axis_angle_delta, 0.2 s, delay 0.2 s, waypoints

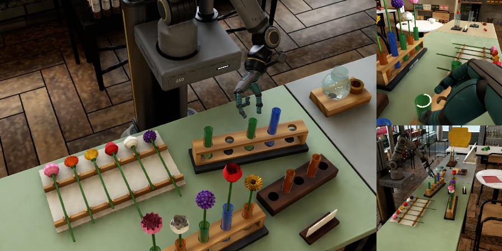R 463 53 155, 69 -3 -72, 2 -100 5, 20, tips 13 17 105, 13 62 105, 6 37 60. Base. Camera 1194 -455 1102, -60 26 -75, 40 92 0

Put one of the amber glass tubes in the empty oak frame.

position: 5.3 2.9 3.6; rotation: 0.19 -0.09 0.98 5.1; gripper: 2.0; thumb: 0.0 0.0 0.0; index: 0.0 0.0 0.0; middle: -0.1 0.0 0.1
base: 0.0 0.0 0.0
